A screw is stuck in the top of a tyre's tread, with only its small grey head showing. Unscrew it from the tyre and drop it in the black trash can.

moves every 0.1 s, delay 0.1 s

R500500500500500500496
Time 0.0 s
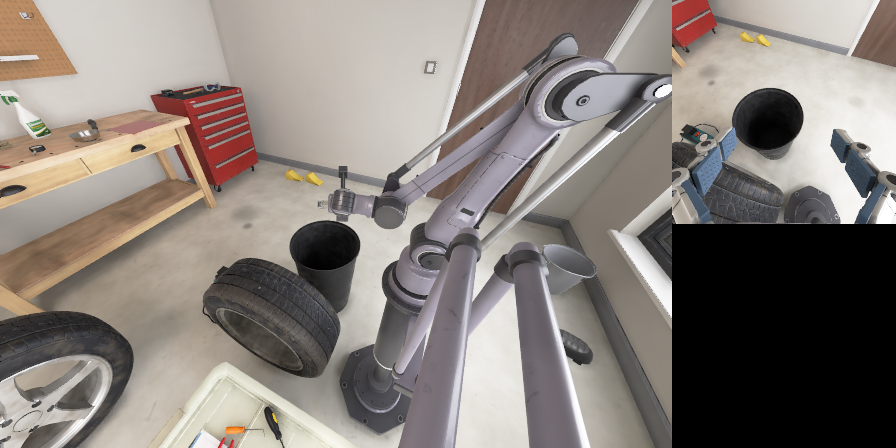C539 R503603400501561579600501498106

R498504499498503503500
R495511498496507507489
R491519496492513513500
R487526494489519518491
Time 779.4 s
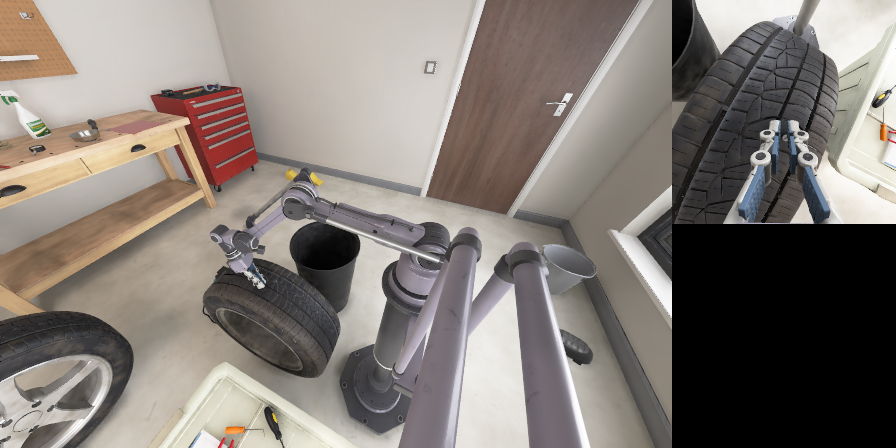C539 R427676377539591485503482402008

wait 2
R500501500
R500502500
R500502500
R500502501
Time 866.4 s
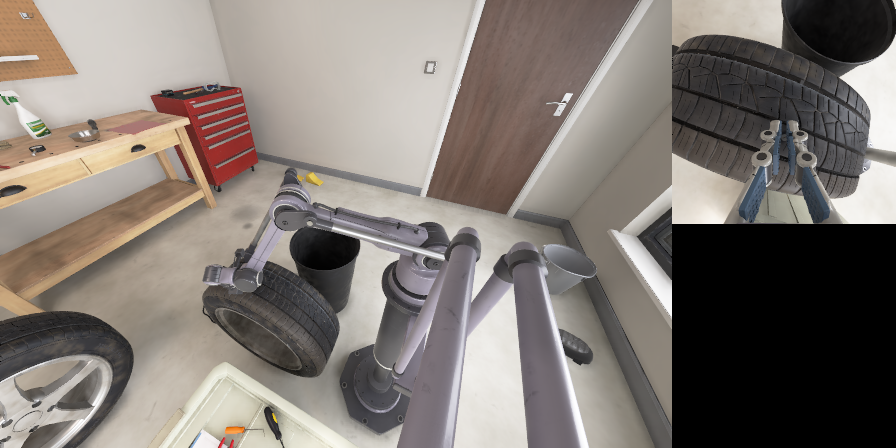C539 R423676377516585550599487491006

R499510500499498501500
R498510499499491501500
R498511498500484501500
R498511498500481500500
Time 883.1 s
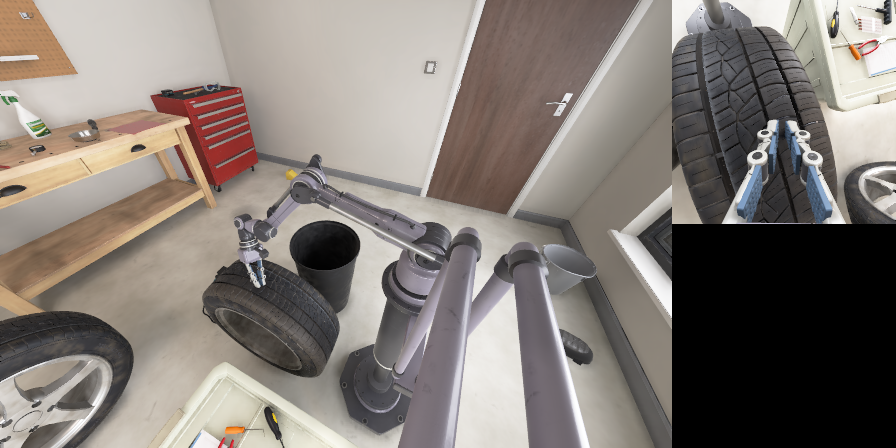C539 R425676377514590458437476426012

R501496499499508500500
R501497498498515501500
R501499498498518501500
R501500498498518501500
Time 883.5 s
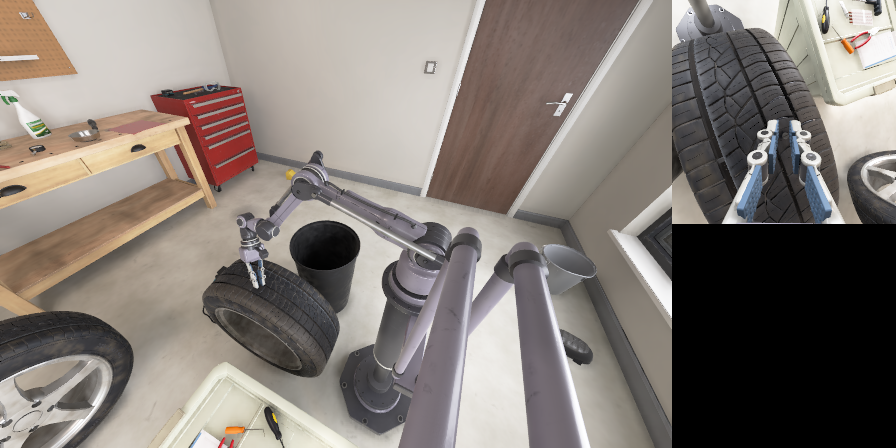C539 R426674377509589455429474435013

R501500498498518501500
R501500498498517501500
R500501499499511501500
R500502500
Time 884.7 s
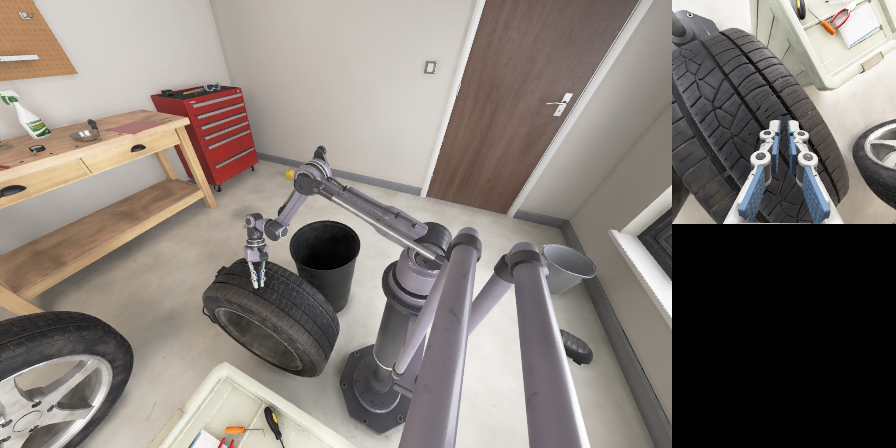C539 R425675376499588453418473449008

hold
hold
hold
R499499501
R499499502
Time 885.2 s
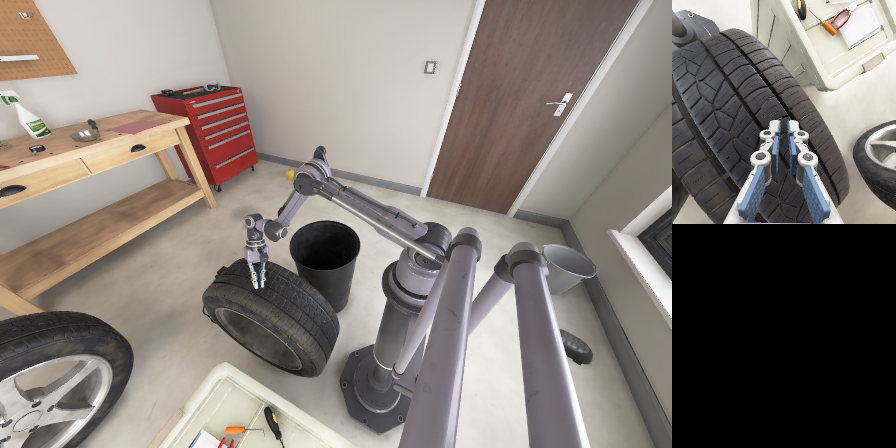C539 R426675376499588453418473449008

R500500501
R501501499
R501501498
hold
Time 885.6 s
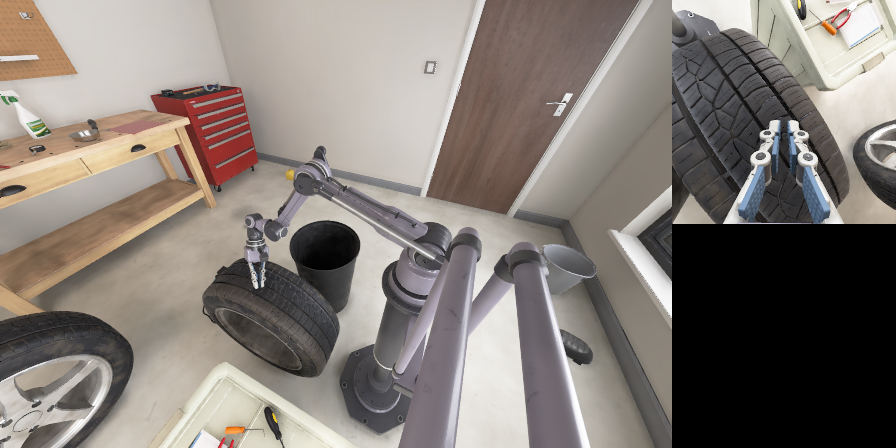C539 R426675376499588453418473449008

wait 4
R500501500
R500502500
R500502501
R500503502
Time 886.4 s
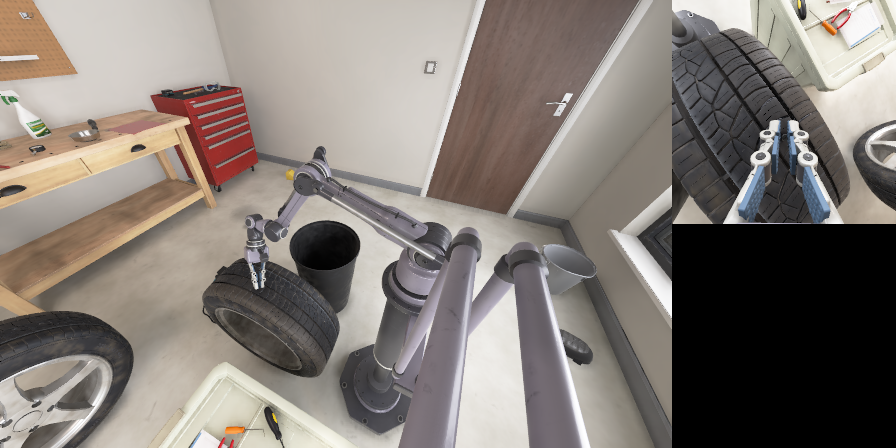C539 R426675376499588453418473449008

R500504502
R500505502
hold
hold
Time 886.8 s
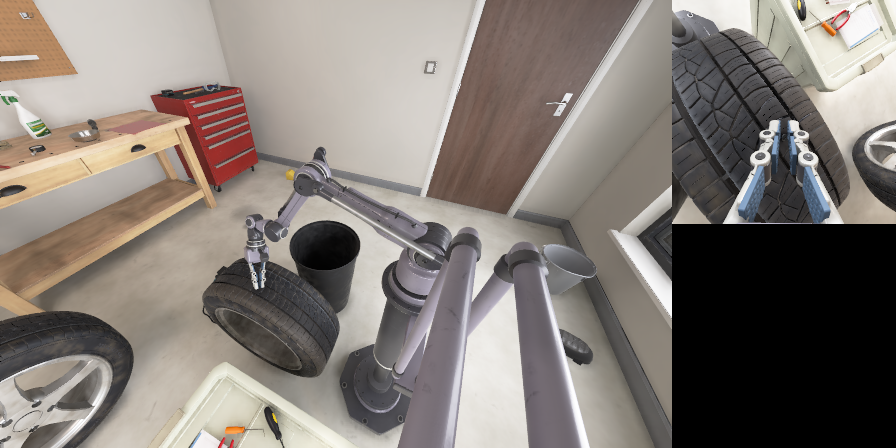C539 R426676376499588452418472449008

R500505502
R500506502501500500491
R499508502
R499510502
hold
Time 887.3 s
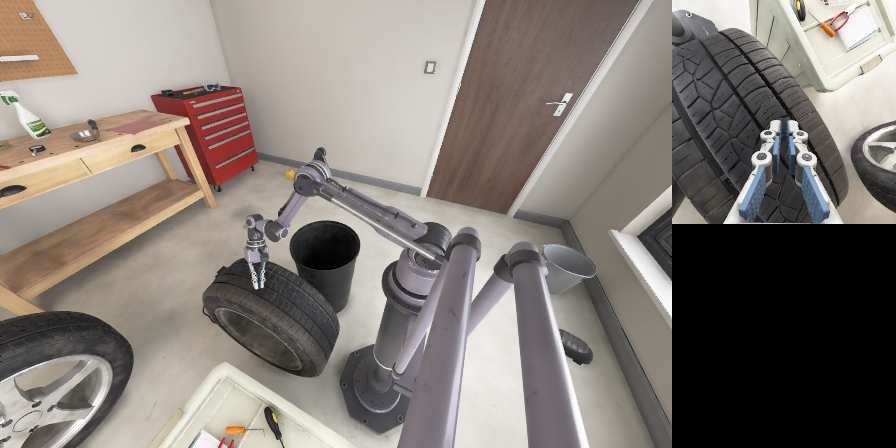C539 R425676376499588452419471449006

R500510502
hold
R500510502502501499500
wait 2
R500510502503493499500
R500510502504485498500
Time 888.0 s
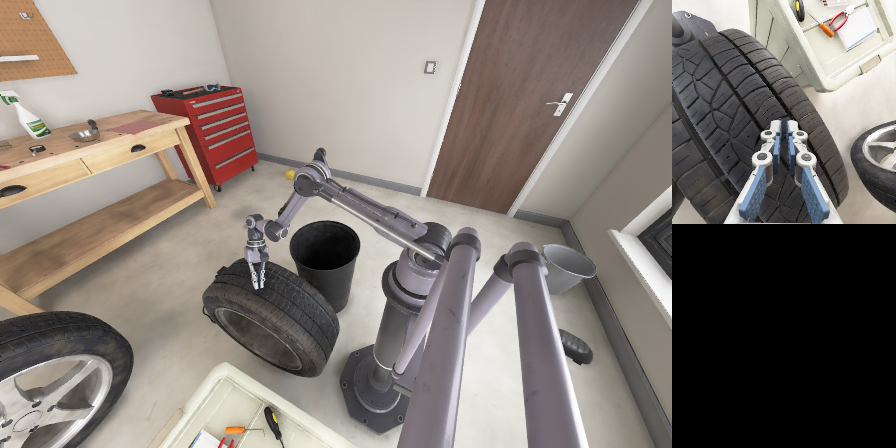C539 R425676376499587451419471450006

R500510502504482498500
R500510502504481499500
R500510502504481499500
R500510502504483499500
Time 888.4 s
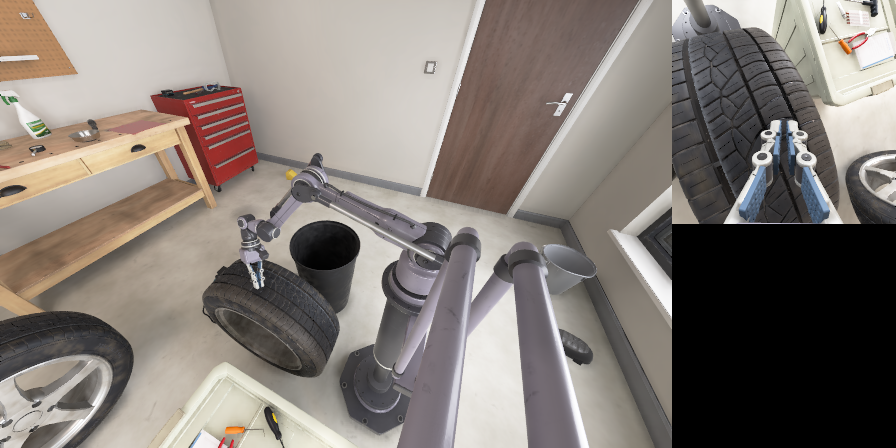C539 R425676376512588455433473430006

R500510502503489499500
hold
hold
R500511502503492500500
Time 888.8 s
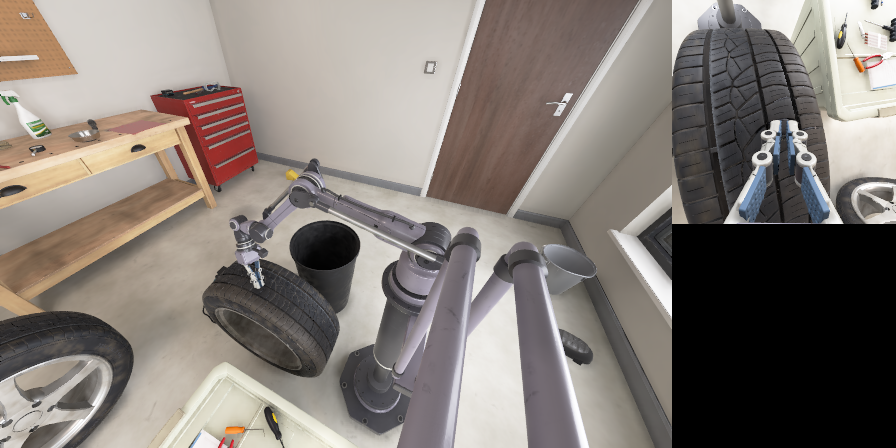C539 R425676377520589459446475420006

R500511502504484500500
R500511502504482499500
R500511503504482499500
R500511503504481500500
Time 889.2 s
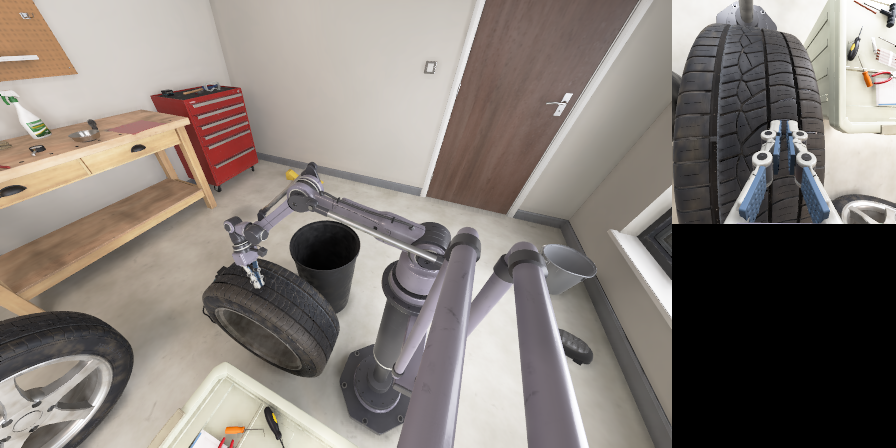C539 R425676377527589465461477411006

R500511503504482500500
R500511502503489500500
R500511502
hold
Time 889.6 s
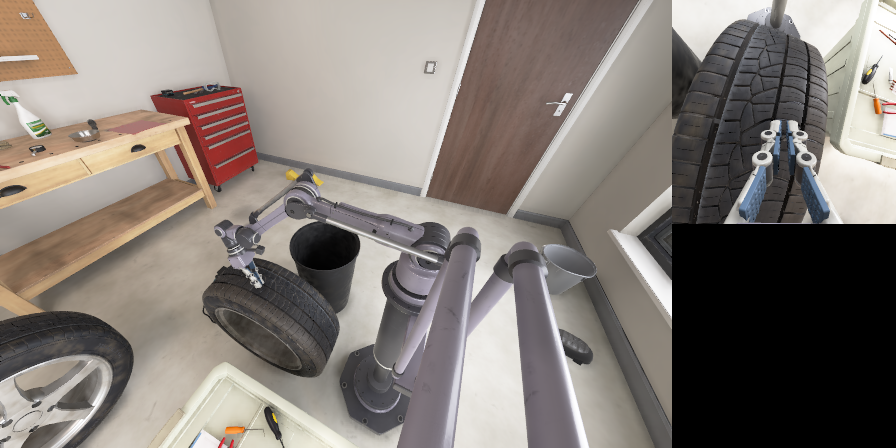C539 R425676377535590474482479404006

hold
R500511502503491501500
R500511503504484500500
R499511503504481500500
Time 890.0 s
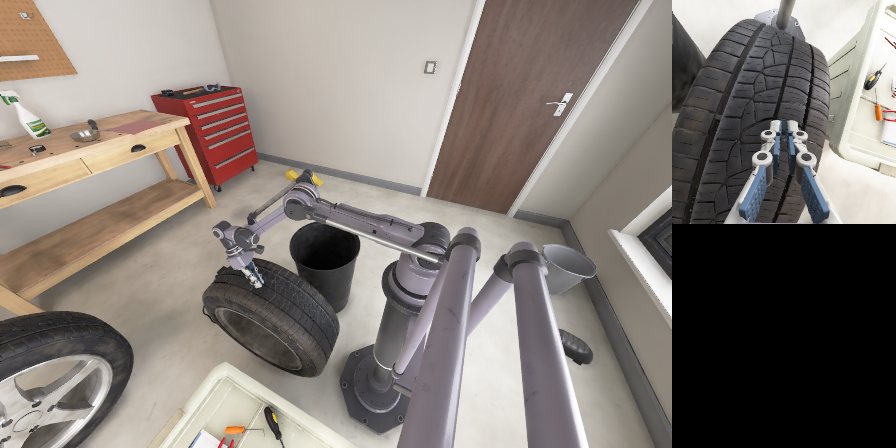C539 R425676377537590478491480403006

R499511503504481500500
R499511503504481501500
R499511503503482501500
R499511503503489501500
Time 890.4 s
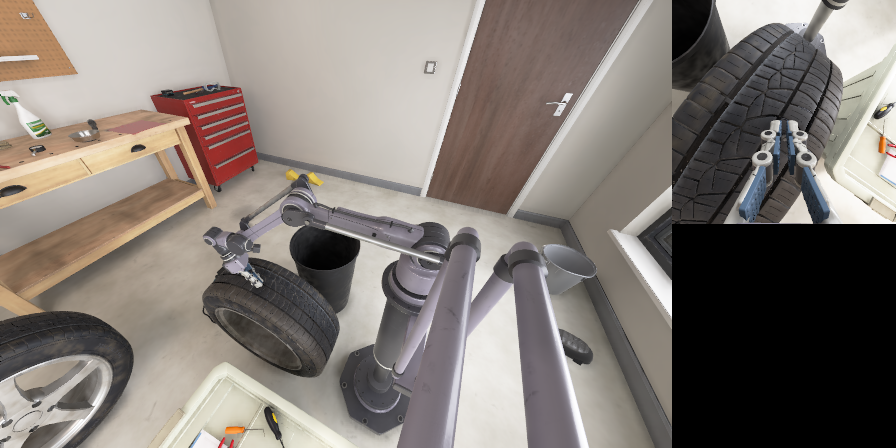C539 R424676378543590491518482403006

hold
hold
R499511502502491501500
R499511502503484501500
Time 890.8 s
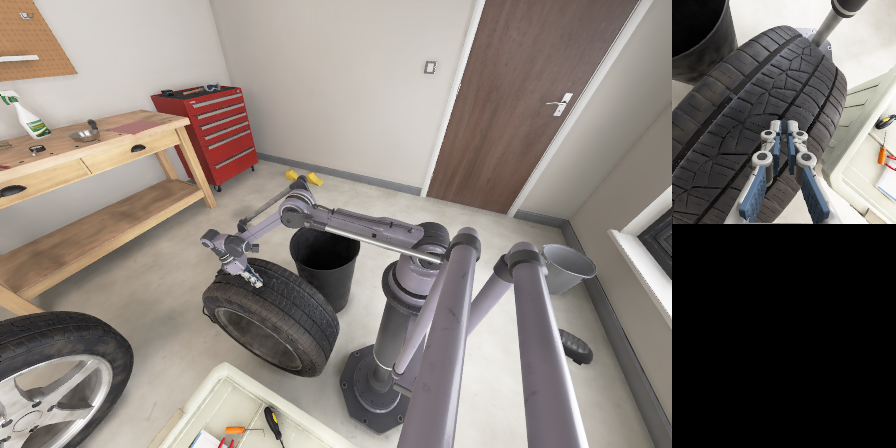C539 R424675378544590495525483405006

R499511502503481501500
R499511502503481501500
R499511502503481501500
R499511502503482501500
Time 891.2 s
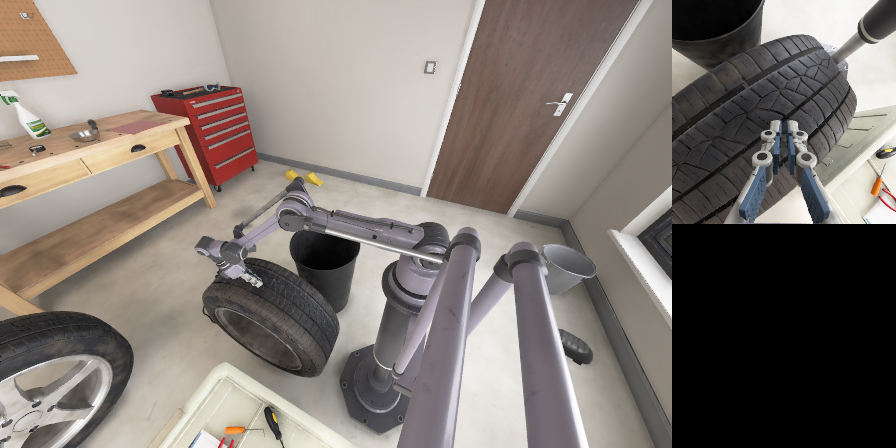C539 R424675378544589508547485413006

R499511502502488501500
hold
hold
R499511502501491502500
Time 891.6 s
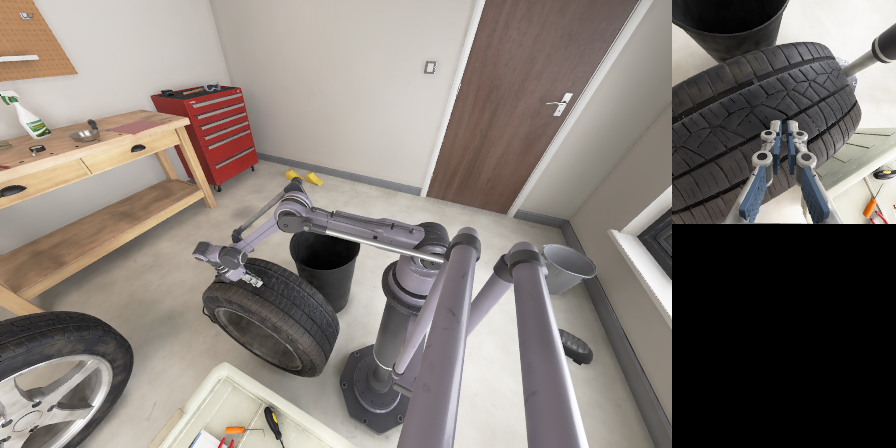C539 R424675378543589517561486422006

R499511501502484502500
R498511501502481501500
R498511501502481501500
R498511501502480501500
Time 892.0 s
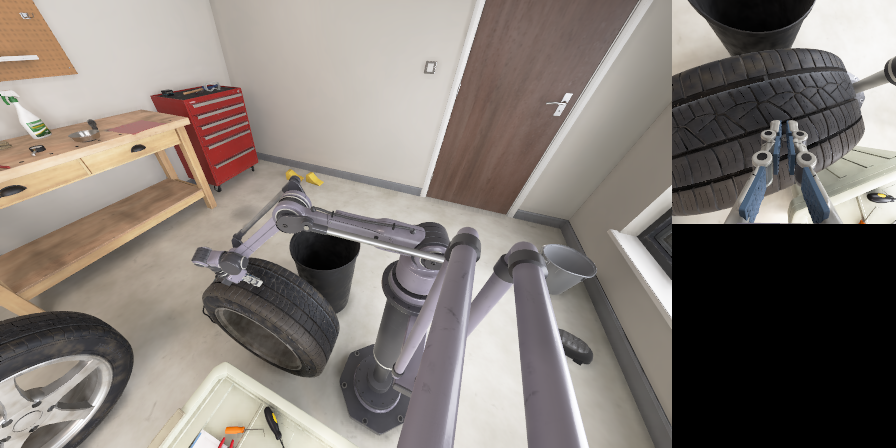C539 R423675378539588526574487434006

R498511501501481501500
R499511501500488501500
hold
hold
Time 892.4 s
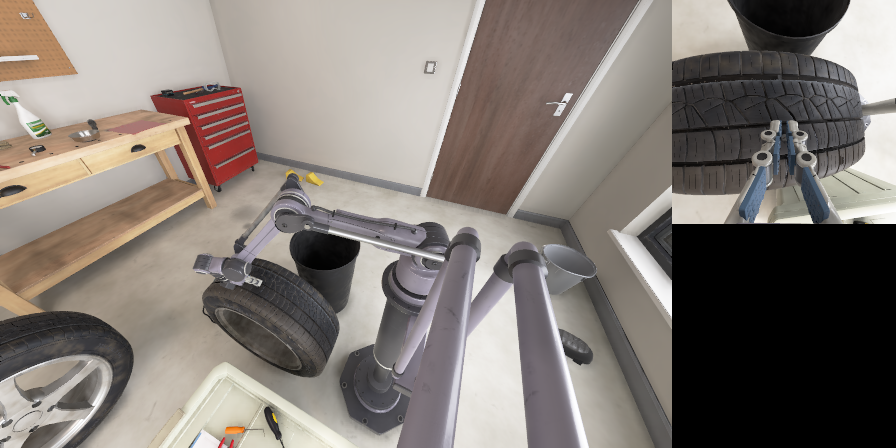C539 R423675378532587536587487453006

R499511501500491501500
R498510500501484501500
R498510500502481501500
R498510500501480501500
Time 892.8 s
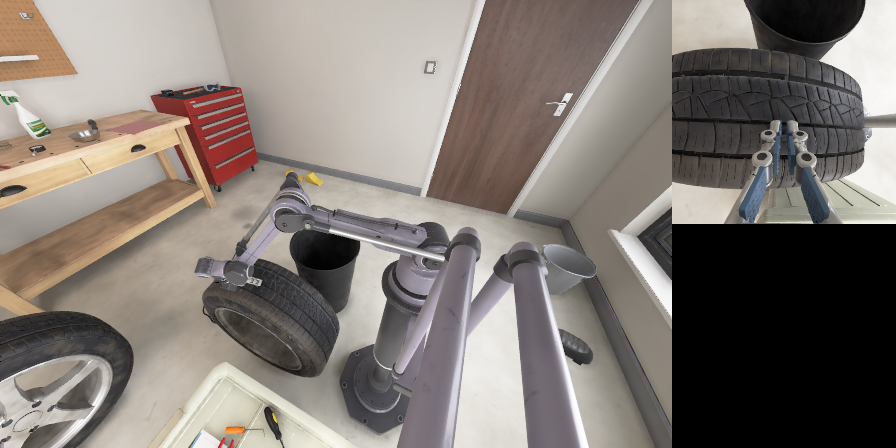C539 R423675377529587541592487463006

R498510500500480501500
R498510500500482501500
R498510500500489501500
hold
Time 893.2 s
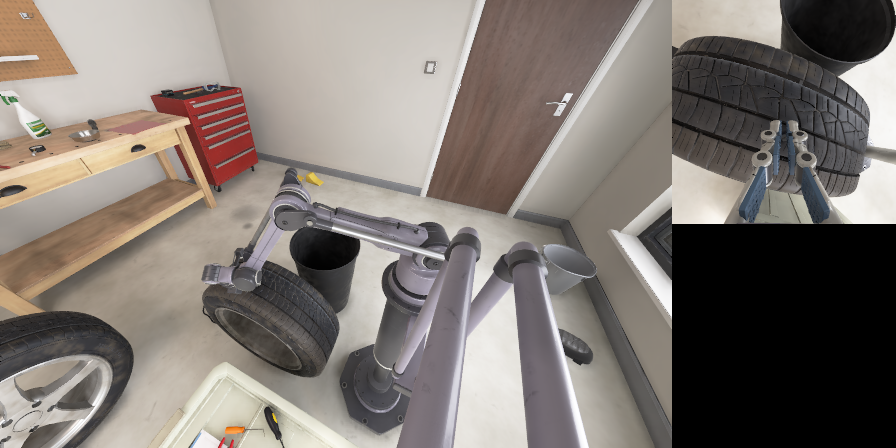C539 R422675377517585549599487489006

R499510501499498501500
hold
hold
R498510500500492501500
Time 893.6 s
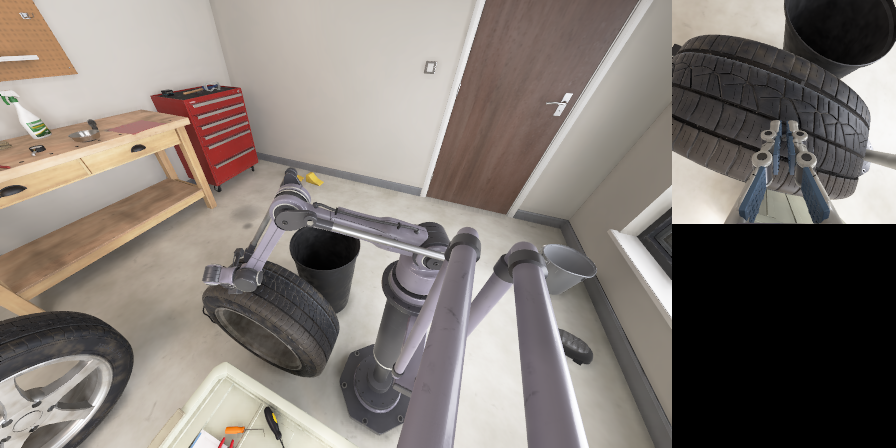C539 R422675377515585550599487492006

R498510499500484501500
R498510499500481500500
R498510499500480500500
R498510499500480500500
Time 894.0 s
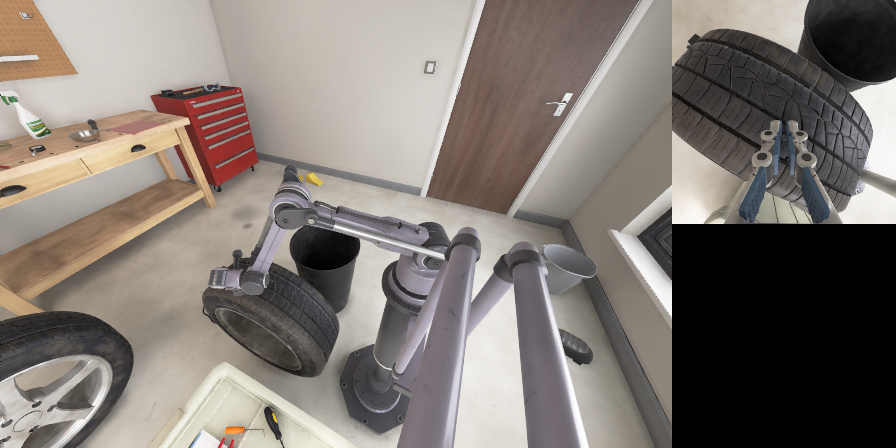C539 R422675377505584554598486513006

R499510499500482500500
R499510499499489500500
hold
hold
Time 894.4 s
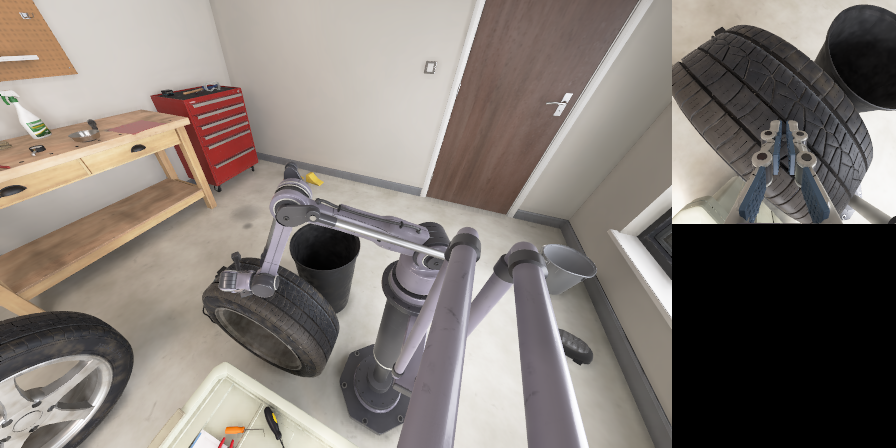C539 R422675377494583556593485532006

R499506500498499501510
R500502499498499501507
R500499500
R500495499
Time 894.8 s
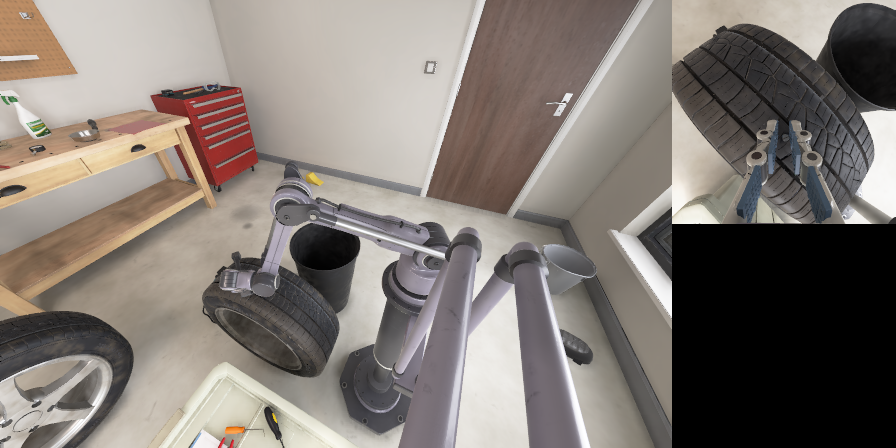C539 R422676376493584555593486533013

R500493500499506500500
R501494500499513500500
R501497501498521501500
R501499502497528502500
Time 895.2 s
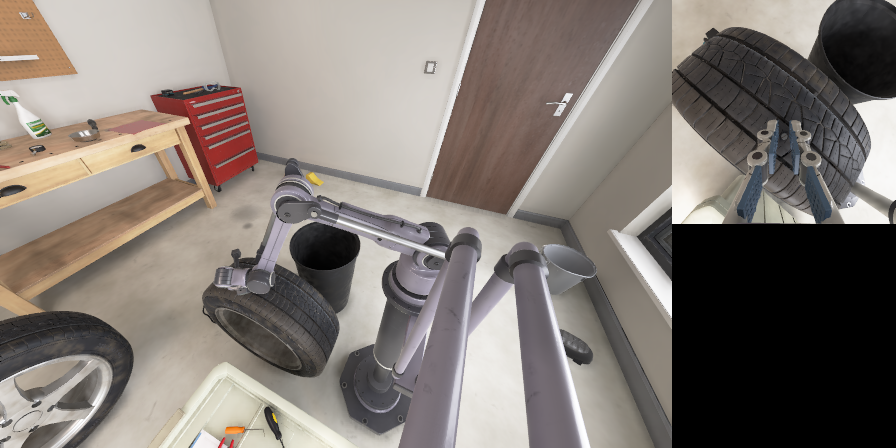C539 R422673376501584554597486521013

R501500502497532501500
R501501502497534501500
R502501502497535502500
R502500501497535502500
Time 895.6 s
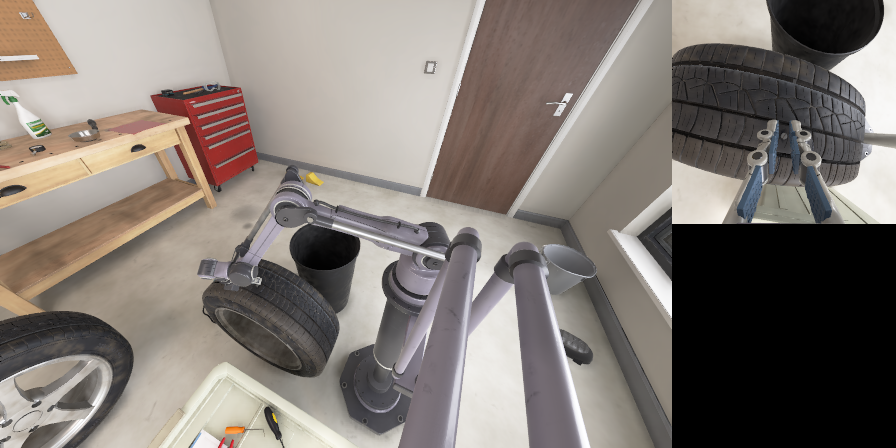C539 R423673377523587543595488472013

R502500501496535501500
R502501501496535501500
R502501501497535502500
R502501500497535502500
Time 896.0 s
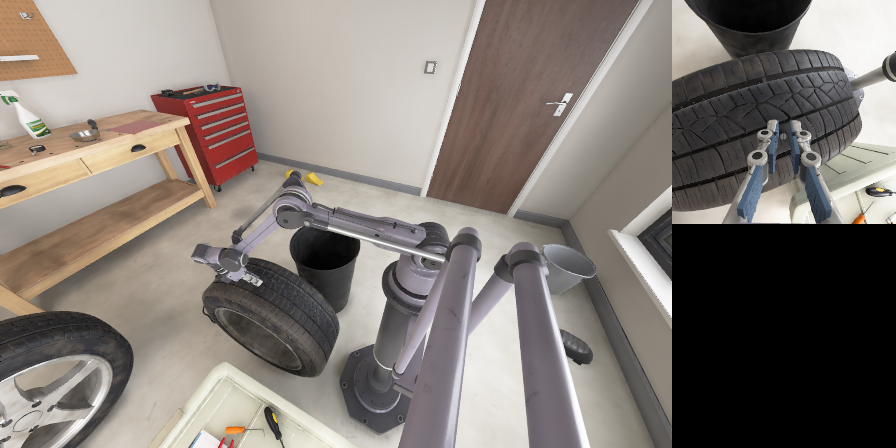C539 R423673378540589521568487428013

R502500500496535501500
R501500500496535502500
R502500500497535502500
R502501500497535501500
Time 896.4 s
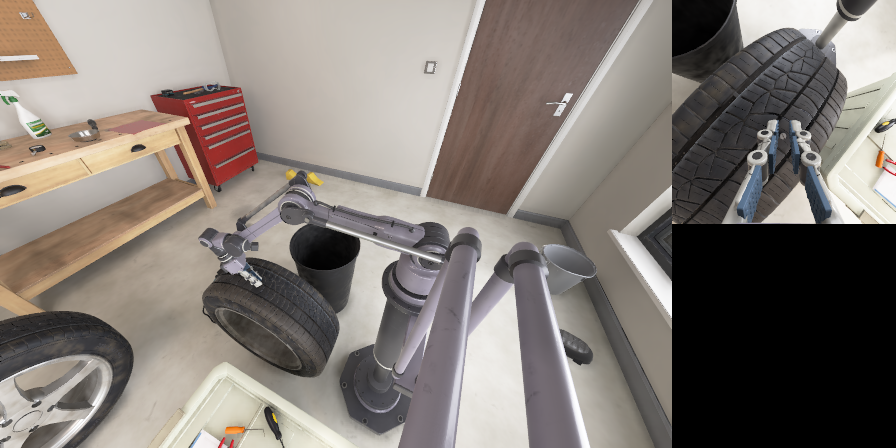C539 R424673377542591494521484404013

R502501499496535501500
R501500499496535502500
R501500499497535502500
R501500499497536502500
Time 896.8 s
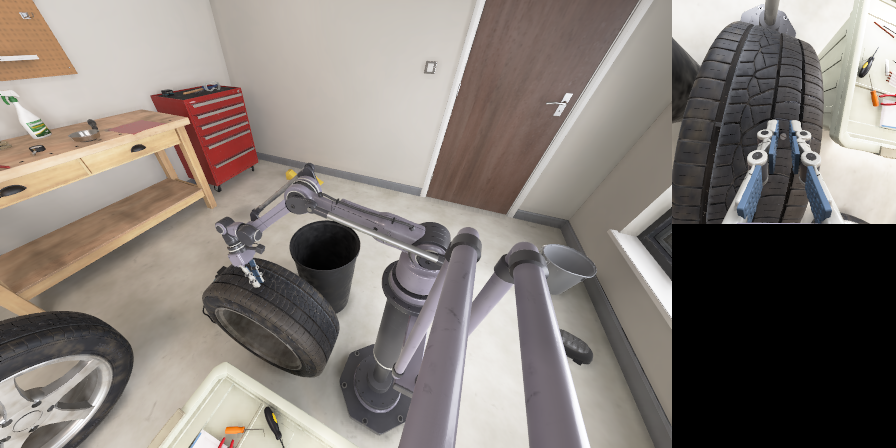C539 R425673377530590470470479407013

R501500499497536502500
R501500499496535501500
R501500498496535502500
R501500498497535502500
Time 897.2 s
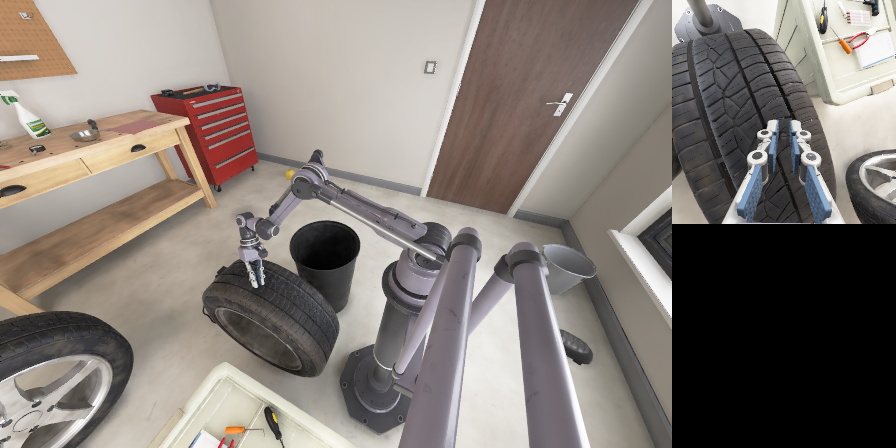C539 R425673377510589456431474432013

R500500499497531501500
R500500499497527501500
R500501499498521501500
R500502500499513501500
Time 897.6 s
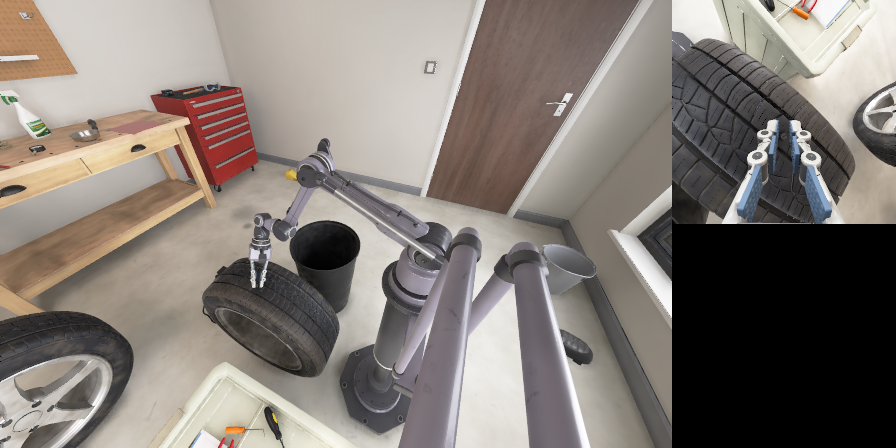C539 R425673376484587453407470477013

R500503500499506500500
R500503500
R500502500500500500500
hold
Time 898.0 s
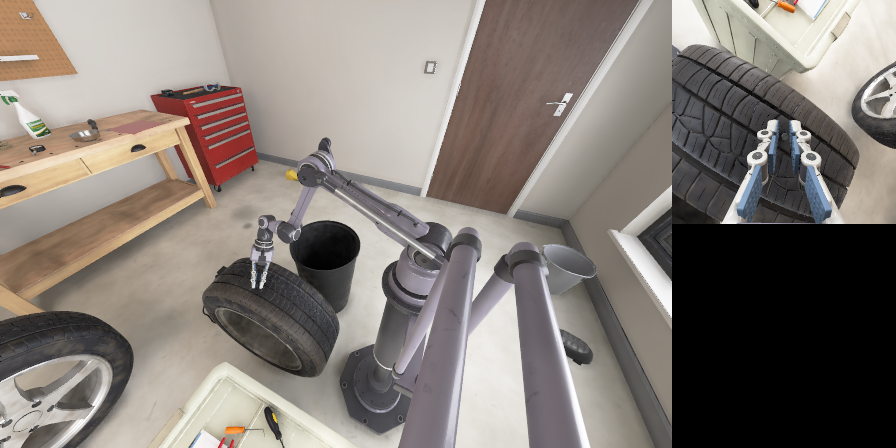C539 R425674376479586454406470485013

hold
R499500501500501500496
R498500501
R499500500500501500500
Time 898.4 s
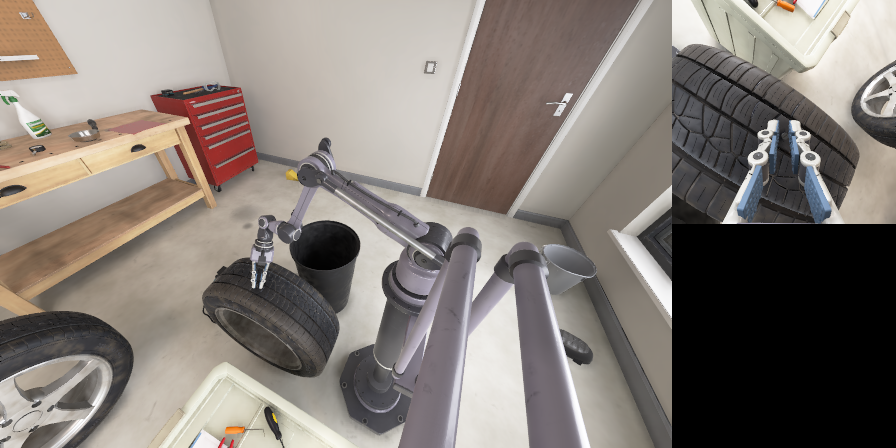C539 R425675376479586454406470486008

R501500498
hold
hold
hold
R500502500
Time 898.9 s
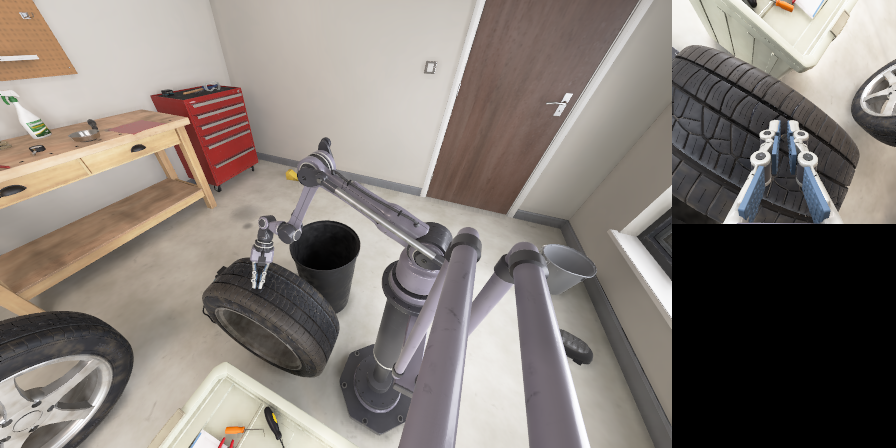C539 R425675376479586454406470487008

R500503500
hold
R499502501
R500503501
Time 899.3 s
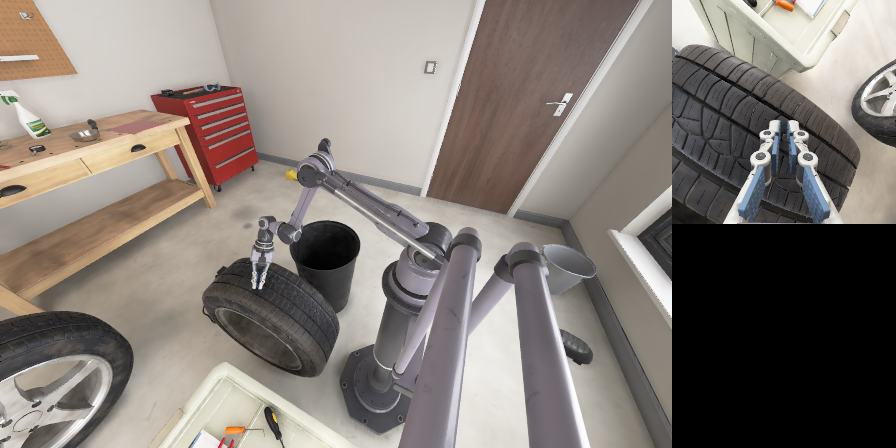C539 R425675376479586454406470487008

R500504501
R500505502
hold
R501505502
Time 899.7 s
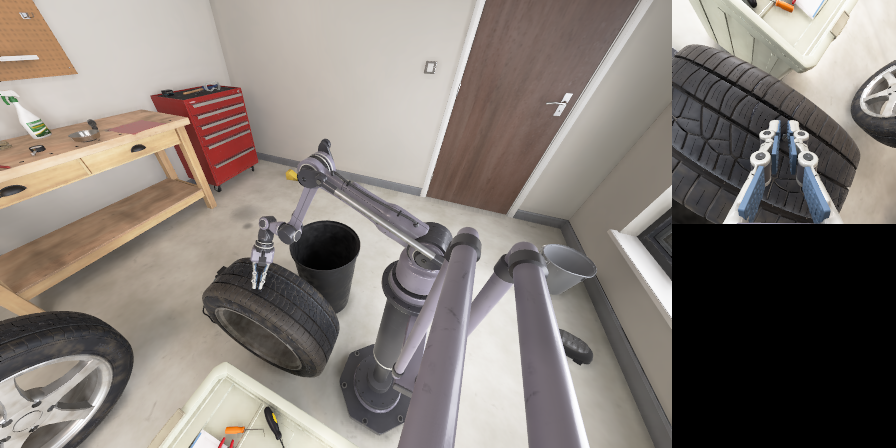C539 R425675376478586453406469487008

hold
R500505502
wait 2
R500501501
R500498500
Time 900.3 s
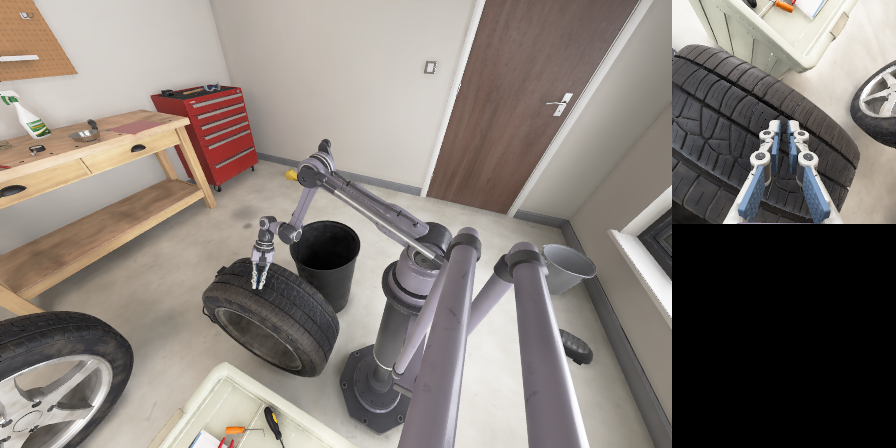C539 R425675376478586453406469487009

R499497501
hold
R500500500
R501501499
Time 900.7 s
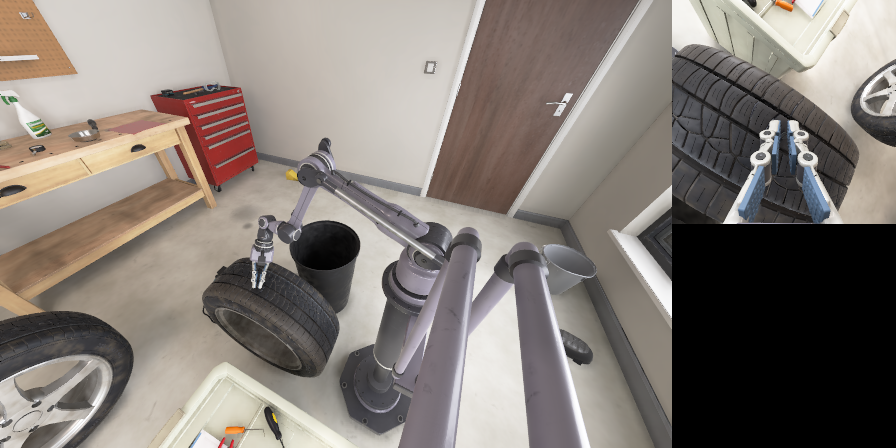C539 R425675376479586454406469487008

R501501498
hold
R500500500
hold
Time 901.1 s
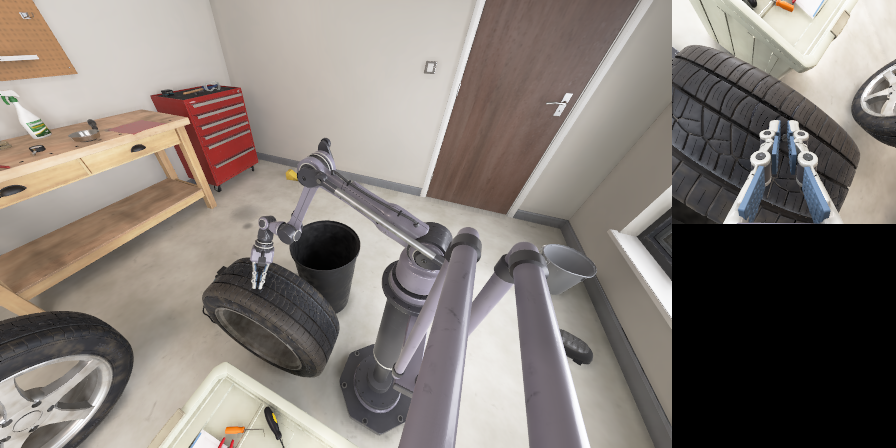C539 R425675376479586454406470487008

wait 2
R500501500
hold
R500502500
R500503501
R500504501
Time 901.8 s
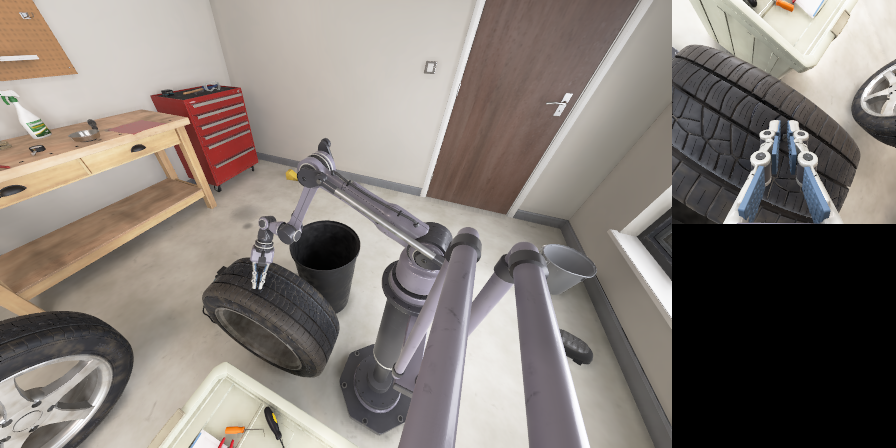C539 R425675376479586454406470487008

R500505501
R500505502
hold
hold
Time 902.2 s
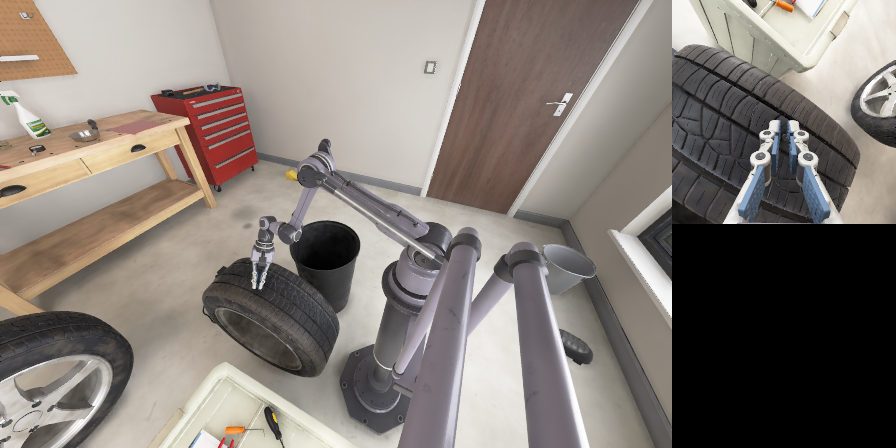C539 R425675376478586453406469487008

R500501501
R500498500
R499497501
R498498502
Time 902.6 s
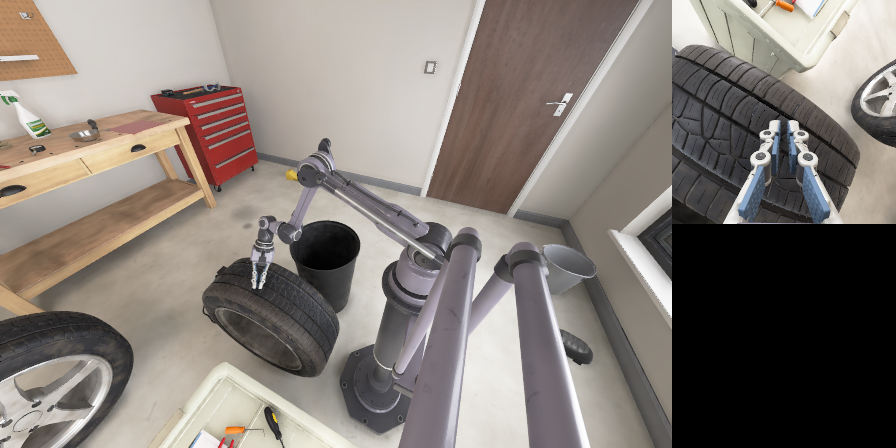C539 R425675376479586454406469487008

R500500500
R501501498
R501501498
hold
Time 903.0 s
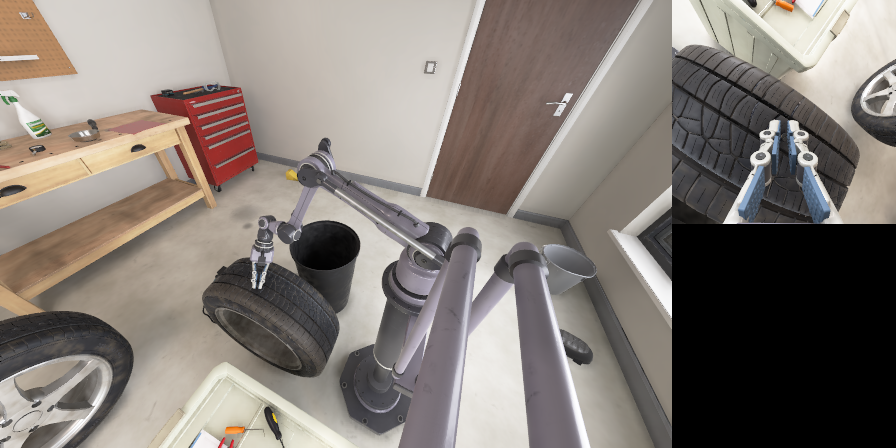C539 R425675376479586454406470487008

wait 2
R500501500
R500502500
R500502500
R500503501
R500504501
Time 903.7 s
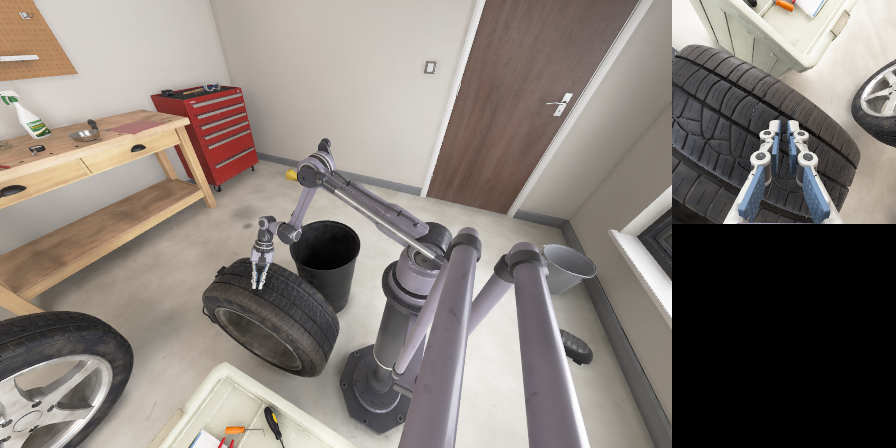C539 R425675376479586454406470487008

R501505502
hold
R501505502
hold
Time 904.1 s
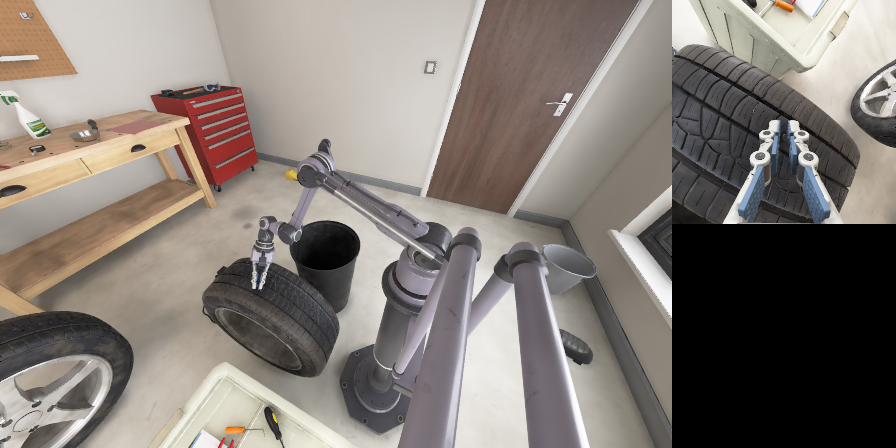C539 R425675376478586453406469487009

hold
R500506502
R500507502501500499491
R500508502
R499510502
hold
